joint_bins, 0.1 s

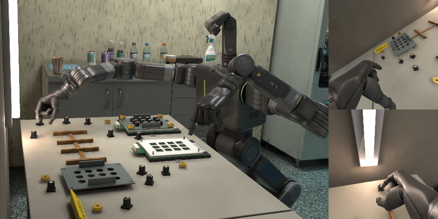R joints 101 35 -94 66 -123 61 -83, 743 -268 75, 33 30 -90, 68 -74 0, 18, tips 15 24 125, 15 70 125, 6 43 74, -10 40 66, -21 39 60. L joints 90 77 -51 115 80 -90 34, 452 369 187, 0 0 -100, -100 0 0, 72, tips 15 12 123, 16 -105 124, 7 -44 75, -10 -40 66, -22 -39 60. Torso joints 206. Base. Camera 1280 1332 568, -55 -80 -25, -83 56 6

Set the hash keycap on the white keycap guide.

124 125 128 117 129 121 125 50 128 128 128 128 128 128 128 128 128 128 128 128 128 128 128 128 128 128 128 128 128 128 190 128 128 128 128 128 128 128 128 128 128 128 128 128 128 128 128 128 128 128
